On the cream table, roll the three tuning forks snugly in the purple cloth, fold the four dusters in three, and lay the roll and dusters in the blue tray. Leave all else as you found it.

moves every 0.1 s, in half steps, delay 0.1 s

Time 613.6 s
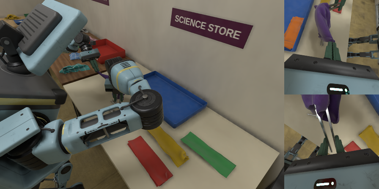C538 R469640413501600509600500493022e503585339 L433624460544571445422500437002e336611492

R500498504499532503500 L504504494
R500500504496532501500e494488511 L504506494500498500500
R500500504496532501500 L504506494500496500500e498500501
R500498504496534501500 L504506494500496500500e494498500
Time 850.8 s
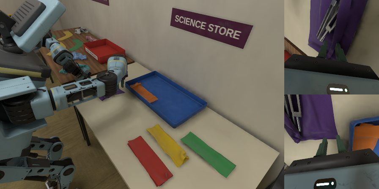C538 R462670483498600498576503565028e458610407 L409675503550582529438557447025e327599532

L496496501491498514500
L497494503487498522500
L499496503486498525495
L500498500487498522500
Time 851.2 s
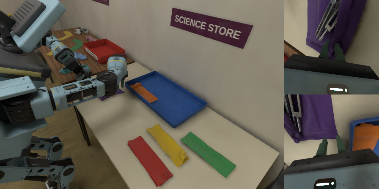C538 R462670483498600498576503565028e458609407 L408674503540589523433546442015e329595531

L498502501487498522495
L498510501488498524500
L500514500490496525497
L500516500493498522500e534496489
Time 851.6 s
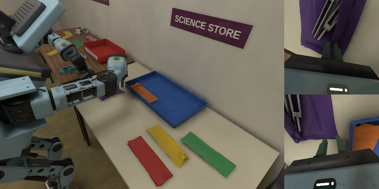C538 R462670483498600498576503565028e458610407 L408676503521597514427525437005e334593530

L500514500493498516500e526498490
L500508500495498508500
L501504502499500503497
hold
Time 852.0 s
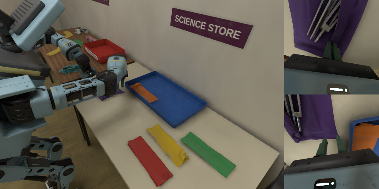C538 R462670483498600498576503565028e457609407 L408678503513598511426517435000e338593529

L500500500500500500506
hold
hold
hold
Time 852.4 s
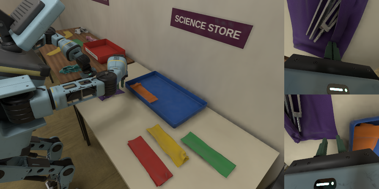C538 R462670483498600498576503565028e457609407 L408678503513598511426517435002e338593529

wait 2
L500502500
hold
L501502502
L500502500
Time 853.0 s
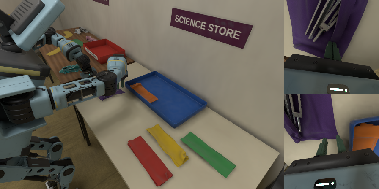C538 R462670483498600498576503565028e457609407 L408678503513598511426517435002e338593529

L493504494
L489504487
L486502486
L483502485
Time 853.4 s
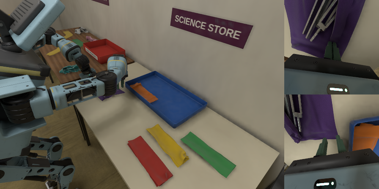C538 R462670483498600498576503565028e457609407 L406679501513598511426518435002e337594529

L484504487
L483504485
L483504485
L483506485
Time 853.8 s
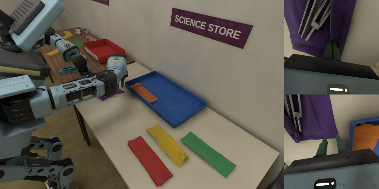C538 R462670482498600498576503565028e457609407 L403679498514598511426518436002e336594529

L483506485
L482506486
L482506486
L483506485
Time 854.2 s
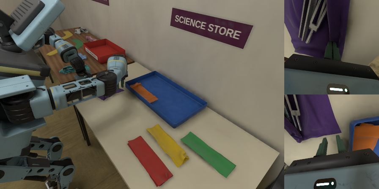C538 R462670482498600498576503565028e457609407 L400679495514598512426518435002e335594530

L483506485
L482506486
L481508484
L481506484
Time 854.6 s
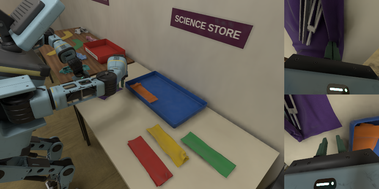C538 R462670482498600498576503565028e457609407 L397679492514598512426518436002e334594530

L481506484
L483506485
L483506485
L482506486
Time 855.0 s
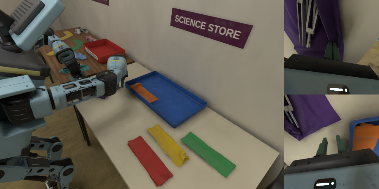C538 R462670482498600498576503565028e457609407 L394679489514598512426518436002e333595530

L482506486
L482506486
L483506485
L483506485
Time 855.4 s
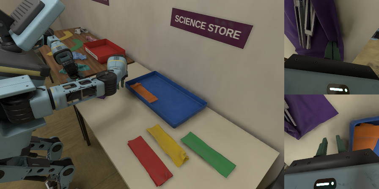C538 R462670483498600498576503565028e457609407 L390679486514598512426518435002e333595530

L488506490
hold
hold
hold
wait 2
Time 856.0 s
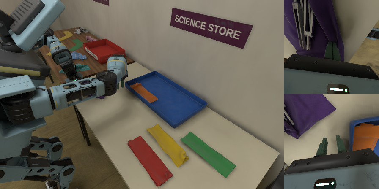C538 R462670482498600498576503565028e457609407 L389679484514598512426518435002e333596530

hold
R493484498 L498488501497500503506
R486470497 L499470503494502502507
R478468498 L502458506494502500500
R470478494 L501458508492500501504
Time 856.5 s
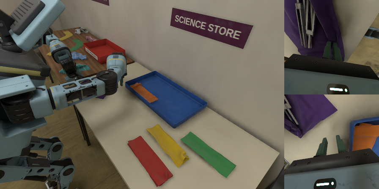C538 R458665482498600498576503566028e458607407 L389672485513599508425515436011e330593531

R459486494 L499460520492494501500
R447492497503500501503 L495466532491490499505
R434494500 L492468546490488497500
R423496500505500502500 L488472558489488498505e432490507
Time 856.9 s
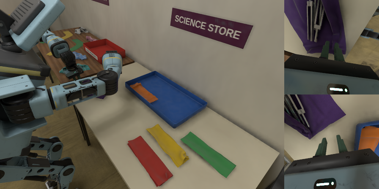C538 R448663481498600499576502565031e459606406 L388666491513599502429511430016e320590532

R417498502505500502500 L488474564488486496500e429494506
R419500501505500502500 L491478566488486496504e435502504
R424500503 L492486563489486498500e449506502
R433502504503500501500 L498492556490484497500e464506501
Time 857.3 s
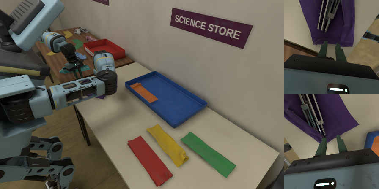C538 R431663482497600503576500566031e457607408 L385661505515599495437506423025e306590533

R438506507500500500500 L502498549493480498500e478506500
R441512508497500499500 L506502545494478500503e487504501
R443518509497500497500e470500533 L509504541494478500500e496504500
R450522509497500497500 L509506539496480500500e498504501
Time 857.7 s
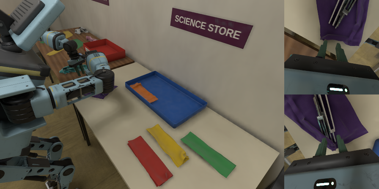C538 R418665484498600502576500566031e452608413 L386661515517598492450501414028e303591533

R459520509497500497500 L508506533496482500500
R470518505 L507504525496486500500
R484510504 L505502513497492499500
R494504502500500500500 L501502504500498500503
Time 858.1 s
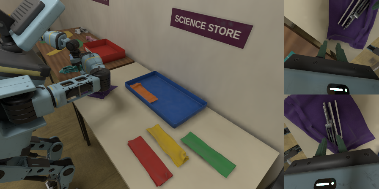C538 R412669485500600500576500565031e448610417 L388662521518598490459499409028e303592533

hold
hold
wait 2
R505502502495500504500
R510504505491498510500
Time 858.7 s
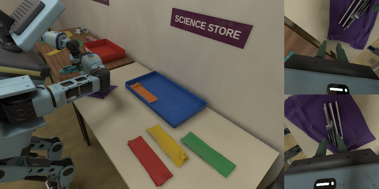C538 R412669485500600500576500566031e447610418 L388662521518598491458499409031e303592533

R514504508486498514500
R516506507483498517500
R518508508483496517500
R519506510483496517497
